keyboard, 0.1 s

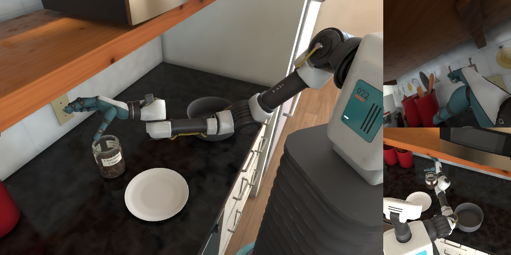R -319 484 604, -65 22 -73, -70 -56 45, 96, tips 15 -12 123, 21 106 124, 4 106 125, -13 107 122, -28 104 102. Camera 705, 0 64 77, 100 0 0

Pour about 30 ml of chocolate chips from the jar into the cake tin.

> d2 f2 w7 k2 q3 l1
